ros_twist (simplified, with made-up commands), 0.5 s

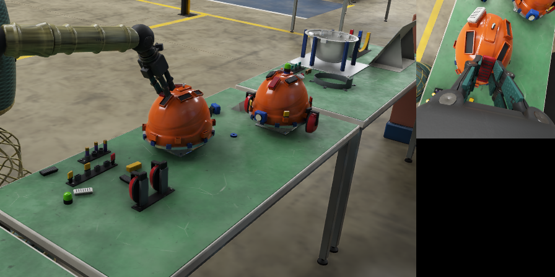R 686 -477 265, 44 29 -85, 56 -83 0, 25. Base. Camera 242 -2090 875, 32 84 -43, 94 -33 5

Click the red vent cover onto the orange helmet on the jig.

twist: {linear: {x: -0.012, y: 0.006, z: -0.028}, angular: {x: 0.02, y: -0.03, z: 0.00}}
gripper: {position: 0.000}
cmd_vel: {linear: {x: 0.000, y: 0.000}, angular: {z: 0.000}}
